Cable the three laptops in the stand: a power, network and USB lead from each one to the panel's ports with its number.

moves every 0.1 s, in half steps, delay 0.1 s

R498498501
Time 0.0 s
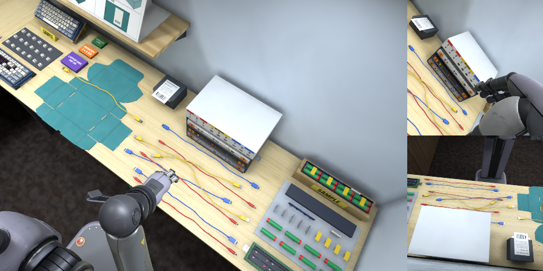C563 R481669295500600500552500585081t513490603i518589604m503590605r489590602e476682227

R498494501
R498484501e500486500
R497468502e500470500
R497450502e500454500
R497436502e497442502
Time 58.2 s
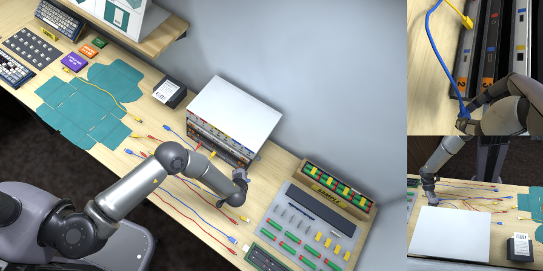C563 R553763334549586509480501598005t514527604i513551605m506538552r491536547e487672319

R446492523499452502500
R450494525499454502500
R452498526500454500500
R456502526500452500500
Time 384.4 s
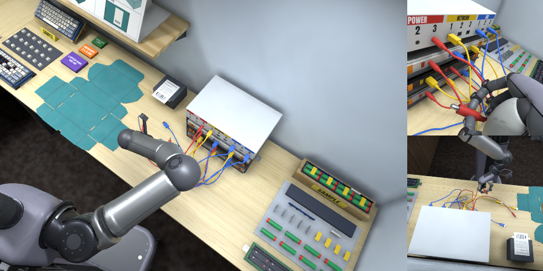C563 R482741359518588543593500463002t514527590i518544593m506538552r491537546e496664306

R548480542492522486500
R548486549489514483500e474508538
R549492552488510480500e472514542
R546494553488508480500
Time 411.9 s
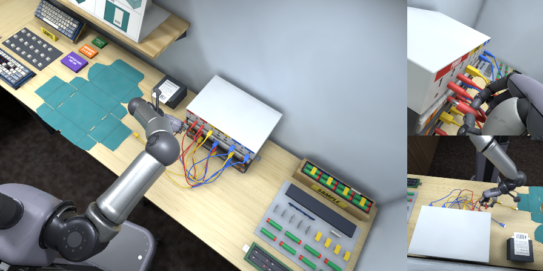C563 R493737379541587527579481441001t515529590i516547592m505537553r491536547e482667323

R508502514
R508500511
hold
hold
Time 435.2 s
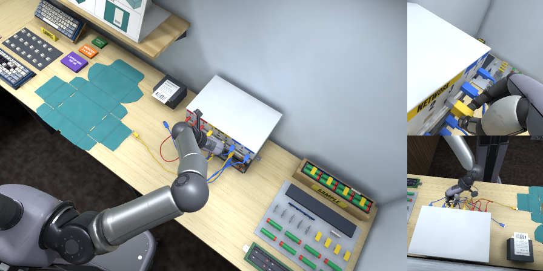C563 R528736358528590534586491450001t512530604i513549605m506538552r491536547e501659292

R498498504498500495500
R496498503493500487500
R495500504487498479500
R494500506484498475500
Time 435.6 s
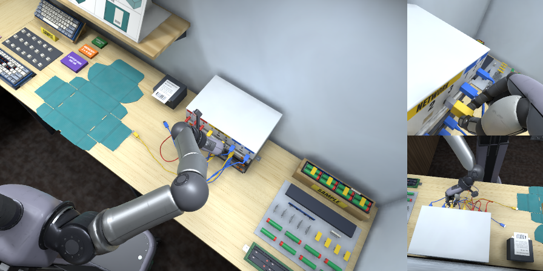C563 R528736358530590533586490450000t512531604i514549605m506538552r491536547e500659293

R494500506485500478500
R497498505490500485500
hold
R502498505t505520492
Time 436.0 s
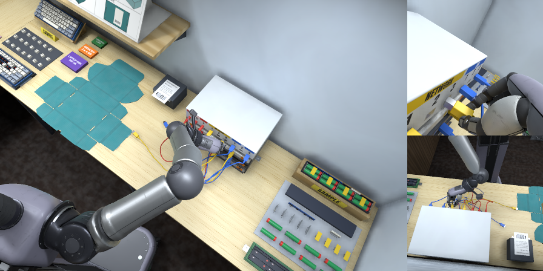C563 R528736358541588525584474452000t512531604i514549605m506538552r491536547e497659300

R502498505502500501500
hold
hold
hold
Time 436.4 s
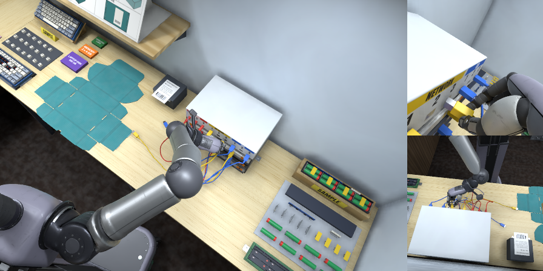C563 R528736358542587525584474452000t512531604i514549605m506538552r491536547e497659300

R499498502
R496498498
R494500494t506521491
R495500493
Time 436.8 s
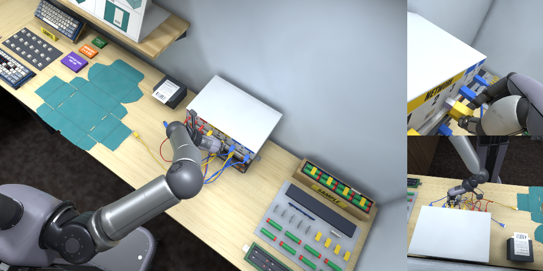C563 R528736358541587525584474452000t513530604i514549605m506538552r491536547e497658300

Rt505518493i503482492
R496498495t503511496i501488495
Rt502509497i502491497
Rt500509497
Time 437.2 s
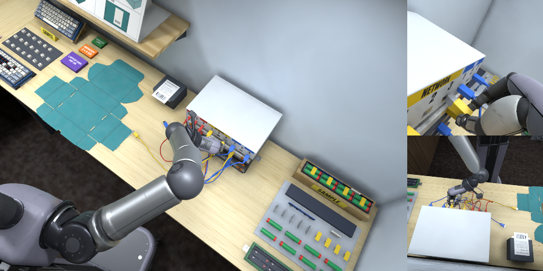C563 R528736357541587525584474452001t516530605i513549605m506538552r491536547e498658299

Rt499510497
hold
R498498499499498502500t499512496i501488495
R496496500495496504500
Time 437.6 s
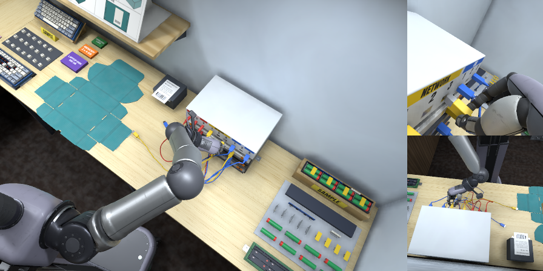C563 R528736357541587525584474452002t515529605i514549605m506538552r491536547e498658299

R496496500493492508500
R496496500492492510500
R497496501495492509500
hold
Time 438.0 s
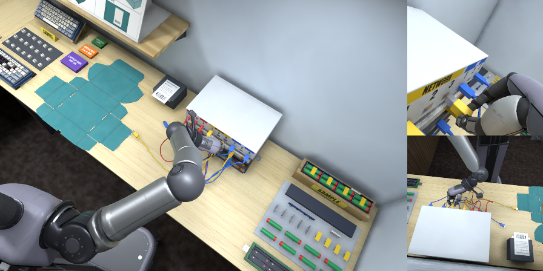C563 R527736357537590524587476456001t515530605i513549605m506538552r491536547e498658298

R497498501
hold
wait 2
R501498498
R505498496
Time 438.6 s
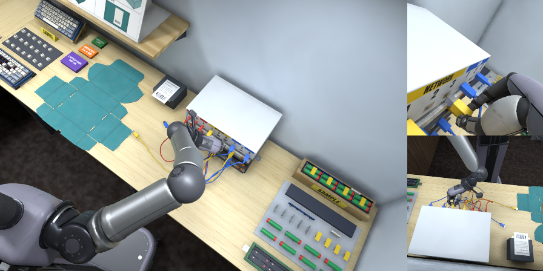C563 R527736357535591524588478458001t515530605i513549605m506538552r491536547e498657297

hold
R503498499
hold
hold
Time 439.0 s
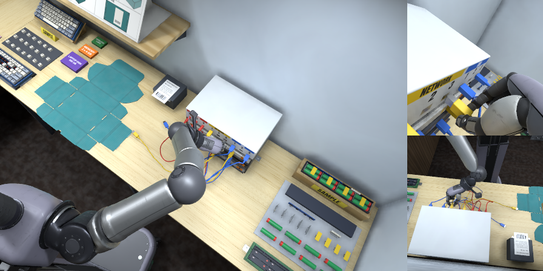C563 R528736357535591524588477458001t515530605i513549605m506538552r491536547e499657296

hold
R486498483t498512496i502488496
R474496468e510498474
R465498456499494502500t499511496i502489496
R458500452501486503500t500510497
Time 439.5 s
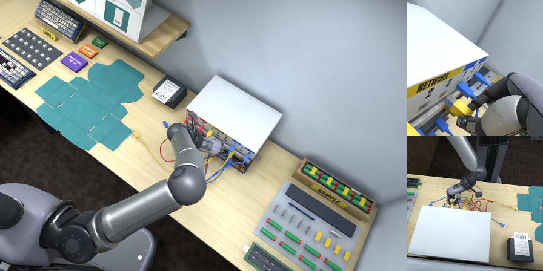C563 R527736355535591524588477458001t513530604i513549605m506538552r491536547e499657295

R449506444500474504500
R438512438501464507500t501511497i502488496
R429516434500458509500t501514495i502486495
R423520432501454510500t502516494i503485494
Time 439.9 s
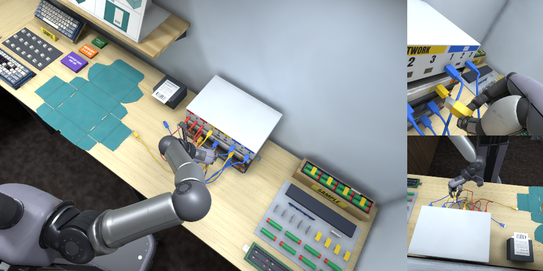C563 R519737346529591528593479469002t513529605i513549605m506538552r491536547e502657285

R420526442500452512500t502518493i503483492
R419534456500452512500t503520492i504480491e514532425
R420544476500452512500t503522491i503479490
R422554491501452510500
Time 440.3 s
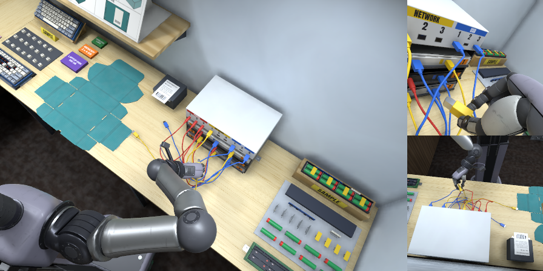C563 R506741336515593534599485496001t513530604i513549605m506538552r491536547e505660270

R422560505501452510500t502515495i503485494
R423564510501452510500t501509497i501491497
R423566515501452510500
R423566515501452510500t502512496i501488495
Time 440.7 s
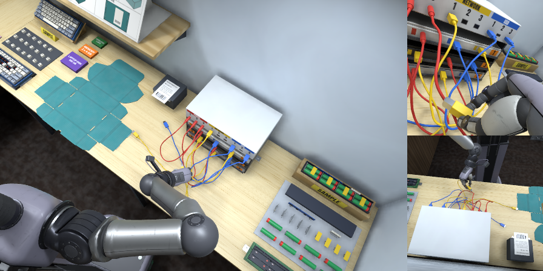C563 R493750336500593537597491523001t513530605i514549605m506538552r491536547e506665270

R424564518500452512500t502515495i502486494e503538540
R425562520500452512500t502517494i503484493e500538546
R425560527501458510500t502519492i503482492e496538562
R425556532502466508500t503521491i504480491e491534579
